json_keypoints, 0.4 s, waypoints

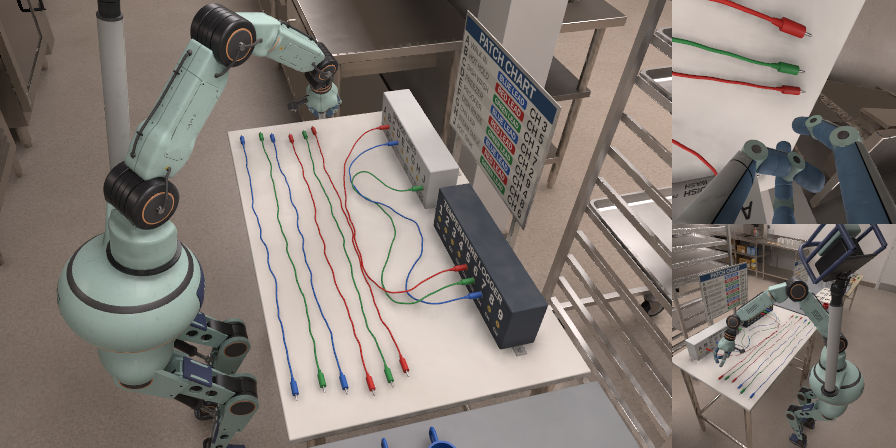R 453 398 79, 12 41 -90, 24 87 43, 28, tips 0 28 102, 17 9 147, -17 9 146. Base. Camera 131 -1050 1037, 18 71 -68, 97 -24 0
{"arm": {"points": [438.1, 348.8, 187.7, 446.9, 377.0, 68.9, 458.3, 419.1, 89.5], "thumb": [0.0, 28.3, 102.2], "index": [16.7, 9.0, 147.0], "middle": [-16.8, 9.3, 146.4]}, "base": [0.0, 0.0, 0.000]}

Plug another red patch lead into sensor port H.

{"arm": {"points": [431.3, 363.8, 157.5, 432.7, 393.1, 38.6, 433.9, 436.9, 59.3], "thumb": [0.0, 28.2, 102.3], "index": [16.8, 8.5, 146.7], "middle": [-17.2, 8.5, 146.5]}}
